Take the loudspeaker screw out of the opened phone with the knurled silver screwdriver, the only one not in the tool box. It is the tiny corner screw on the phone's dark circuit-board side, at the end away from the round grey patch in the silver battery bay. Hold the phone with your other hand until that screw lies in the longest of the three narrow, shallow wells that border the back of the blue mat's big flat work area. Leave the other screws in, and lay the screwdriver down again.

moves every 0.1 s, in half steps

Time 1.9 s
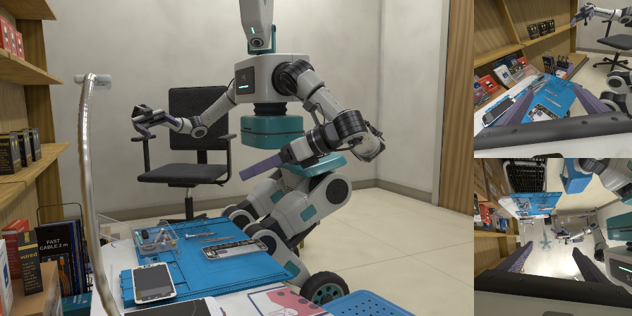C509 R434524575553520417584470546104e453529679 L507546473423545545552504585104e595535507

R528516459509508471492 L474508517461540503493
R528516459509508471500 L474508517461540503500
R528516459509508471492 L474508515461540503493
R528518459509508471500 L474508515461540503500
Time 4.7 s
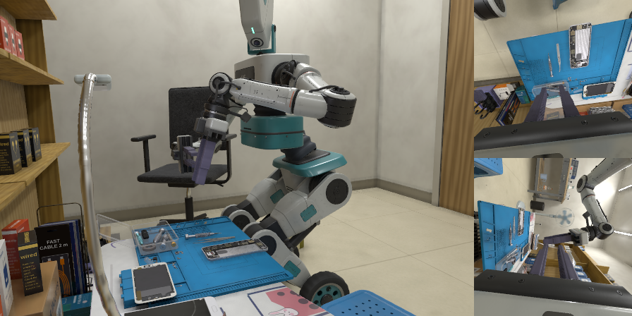C509 R466545524533500405500400500025e469548659 L472554485471595490533500406032e561506471

hold
R500500500
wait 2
L500502500
R500510500e504512499 L500510500e502510499
R500526500e504528499 L500526500e500526500
R500540500e502540499 L500540500e502540499
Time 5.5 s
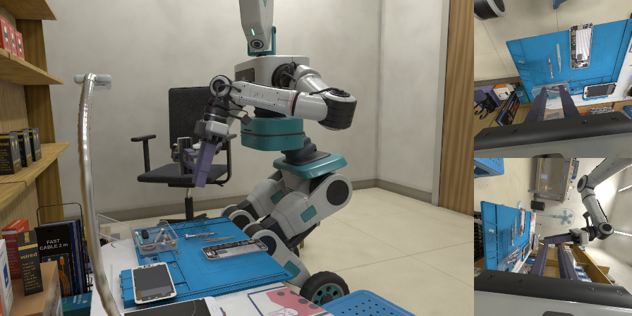C509 R466548524533500405500400500025e470550659 L472557485471595490533500406032e561509471

R500550500e504546499 L500550500e503544501
R500552500e506546498 L500550500e503544501
R500544500e502542499 L500544500e503542501
R500538500e498540501 L500538500e500540500
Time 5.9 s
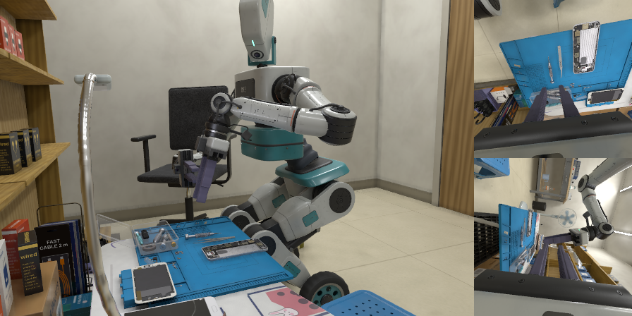C509 R466558524533500405500400500025e471560658 L472567485471595490533500406032e562519471

R500540500e498540501 L500540500e500542500
R498540501e498540501 L500542500e500542500
R500536500e498540501 L500536500e500540500
R500524500e494534502 L500524500e497534499
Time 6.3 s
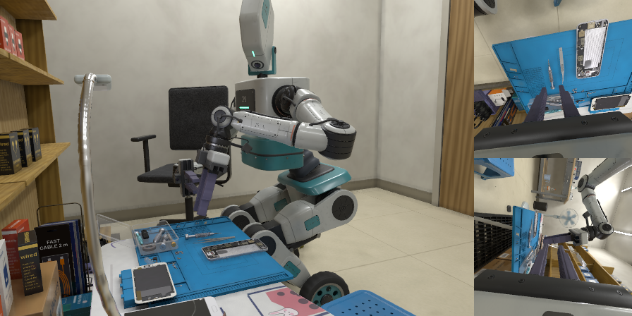C509 R466567524533500405500400500025e470569659 L472576485471595490533500406032e562528471

hold
hold
hold
hold
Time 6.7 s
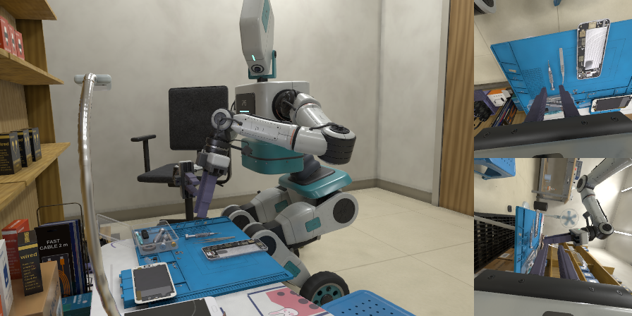C509 R466568524532500405500400500025e470571659 L472577485471595490533500406032e561530471

hold
L498522501500502500497
L495542504500502500496
L495550504
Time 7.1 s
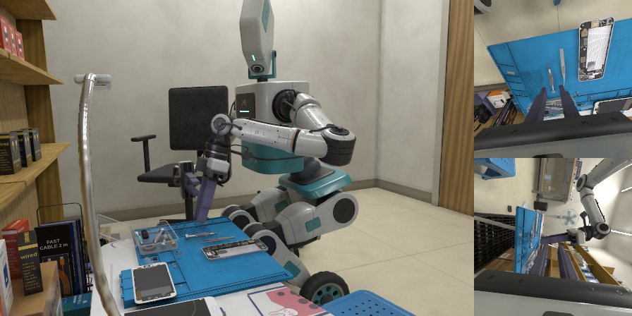C509 R466568524532500405500400500025e470571659 L471582485471595490532500405032e562531471

L496546501
L495536498501500502500
L495528498
L496520501
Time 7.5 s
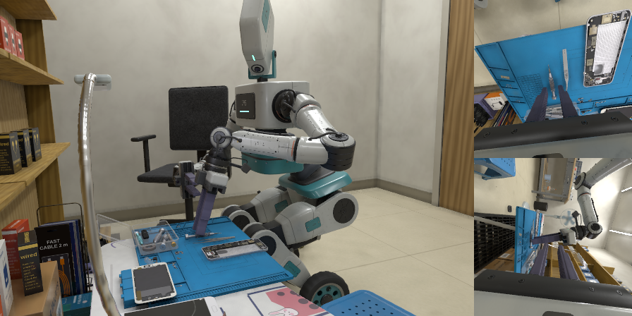C509 R466568524533500405500400500025e470571659 L470590485470595490532500405028e562534472

L500514500
L499508498
hold
hold
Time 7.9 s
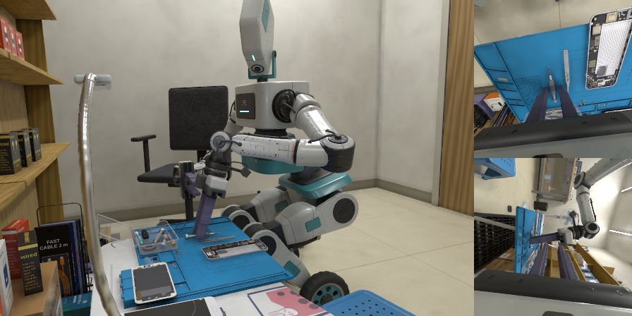C509 R466568524533500405500400500025e470571659 L470592485470595490532500405028e562535473

hold
L500500500500500500492
L500502500500500500472
hold
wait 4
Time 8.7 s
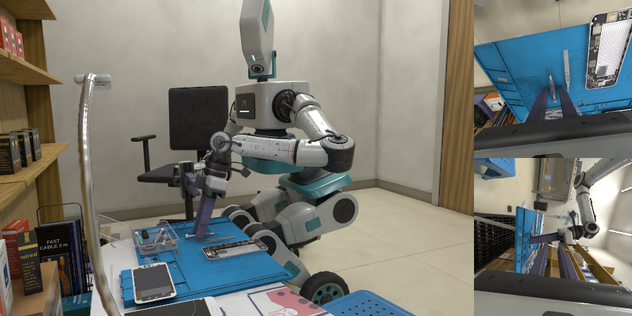C509 R466568524533500405500400500025e470571659 L470592485470595490532500405028e562535473

hold
hold
hold
hold
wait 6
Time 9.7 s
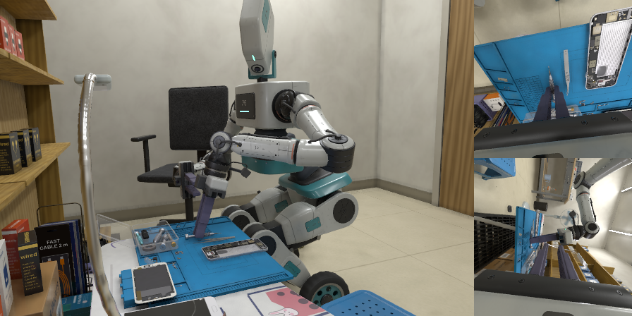C509 R466568524533500405500400500025e470571659 L470592485470595490532500405009e562535473

R501502496 L500480500
R503502490501500502500 L501458502
R506502485499500503500 L497442510
R506504481499500503500 L493436523
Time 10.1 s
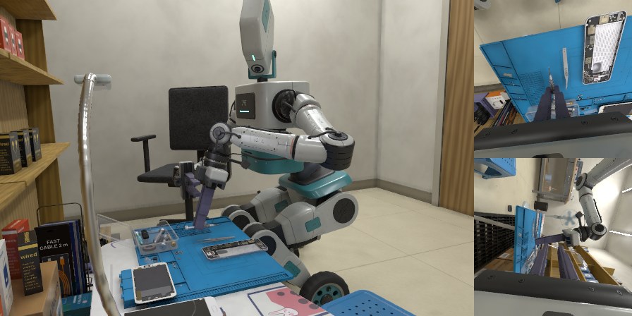C509 R467568522533500405501400500025e470571657 L470584486470595490532500405009e561533472

R507504478499500503500 L482442546
R507504478499502504500 L477454567
R506504481 L473462575e417526511
R505502484499500503500 L475464574e422502506
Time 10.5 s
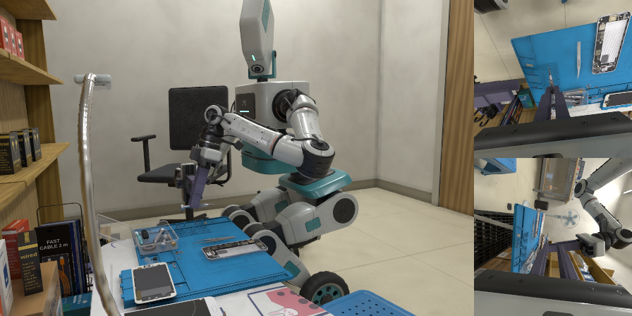C509 R468569518532500405503400501025e471572653 L465573499470595490532500405009e546538473

R502502489 L480472558e439484500
R503502490501500502500 L486482539e460480499
L493492522e480488498
hold
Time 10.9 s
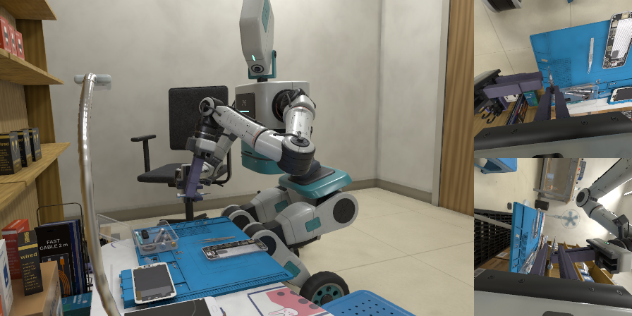C509 R469569516532500405505400501025e471571651 L462569508470595490532500405009e536535473

hold
hold
R503500490
R506498481
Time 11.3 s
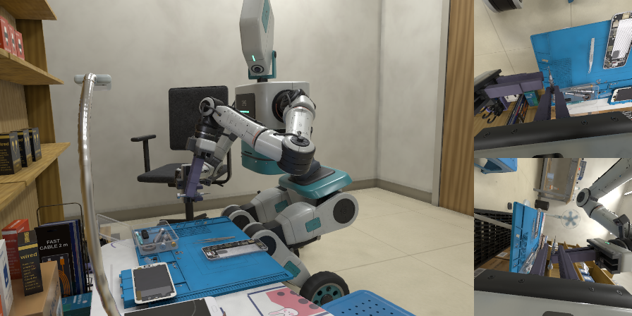C509 R469569515532500405505400501025e471572650 L462569508470595490532500405009e537535473

R509498478
R507500478
R507500478501500497500
R506500481
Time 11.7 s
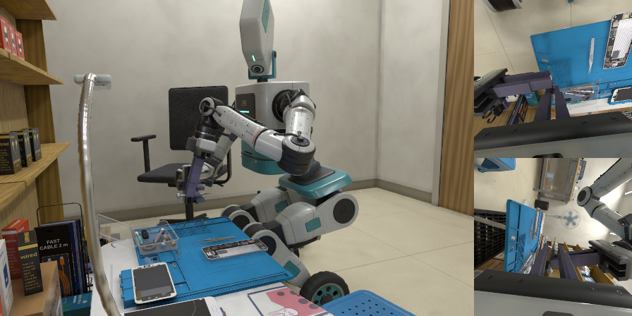C509 R471569510532500405504400501025e471571646 L462569508470595490532500405009e537535473

R505500490
hold
hold
R500500500500500500475
hold
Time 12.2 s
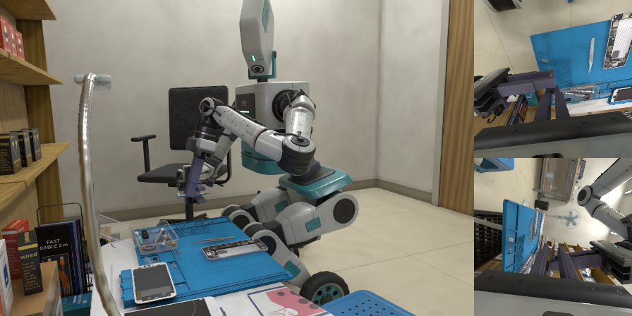C509 R471569509532500405503400501025e471571645 L462569508470595490532500405009e537535473

hold
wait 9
L500498500500500500521
hold
hold
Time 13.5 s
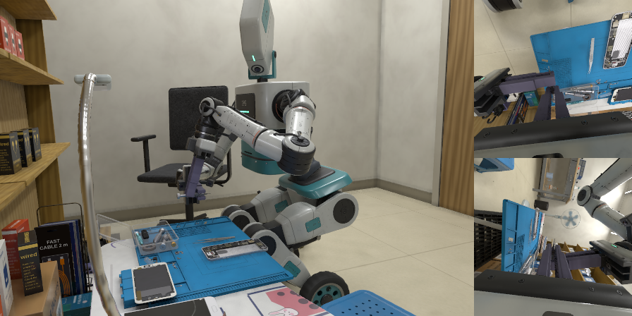C509 R471569509532500405503400501009e471571645 L462569508470595490532500405009e537535473

hold
hold
hold
hold
hold
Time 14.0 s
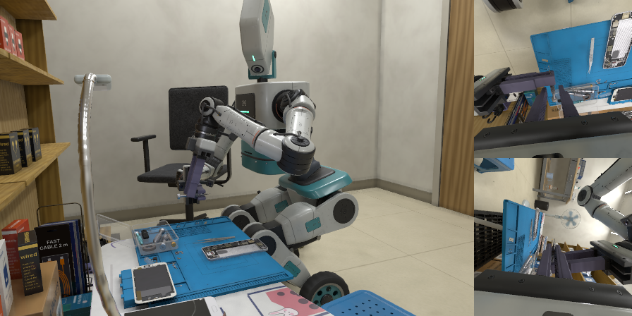C509 R471569509532501405503400501009e471571645 L462569508470595490532500405030e537535473

L499490498
L499472496e493474492
L511470482500500500515e520448478
L535488454e569440472
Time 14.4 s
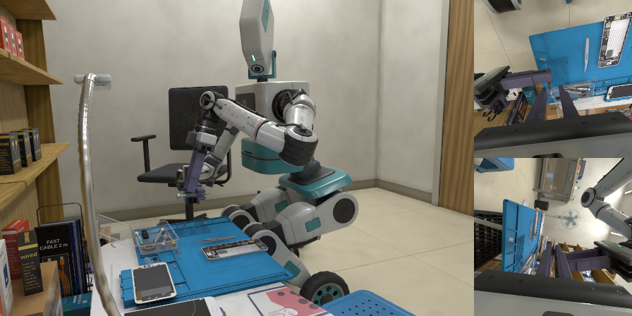C509 R471569509532500405504400501009e471571645 L464564505470595490532500405030e538530471

R499502503498500505500 L553508433500500500530e608442476
R499502504495500516500 L560516422e626428484
R498502507491500529500 L563518419500498500540
R498504511486500541500 L567520418500498500520
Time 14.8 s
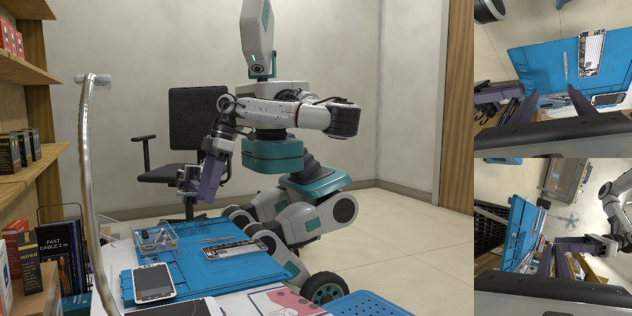C509 R471570510532501405519402506009e472571645 L477568488470595490533500405076e563514467

R498506513483500548500 L567520418500498500517
R498506513481500551500 L564518417
R497506516482500553500 L556524422500498500507e556422534
R497506516482500553500 L544534432
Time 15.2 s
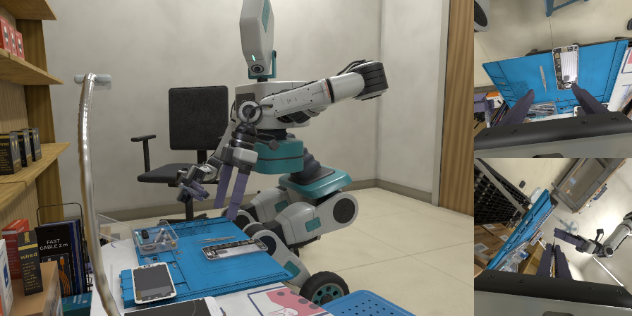C509 R470571513532501405555419518009e474573648 L490573471470595490534501406098e582490474

R498506513482500553500 L530546445
R498504513482500553500 L517556458
R496504514482500553500 L509556470
R499506515482500553500 L505548477
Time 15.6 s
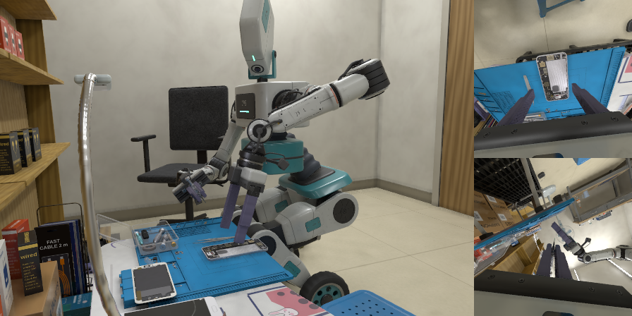C509 R470572517532501405582450527009e477575650 L494585462471595490534501406098e582489475

R499506515482500553500 L503530484
R496506514482500553500 L501512491
R496506514481498551500 L500502500
R498506513483498550500
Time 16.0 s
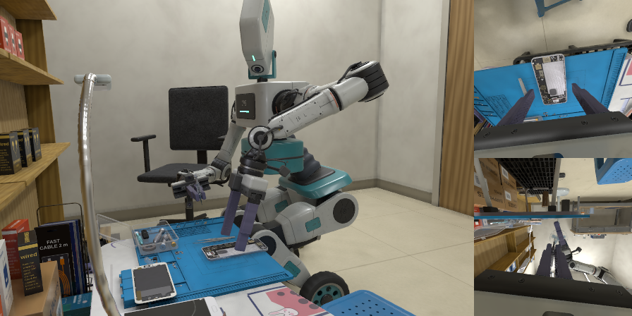C509 R469573520532500405594489532009e479576652 L494587461471595490534500406098e581491474

R499504511487500542500
R499502509490500531500 L500500500
R498502505493500517500
hold
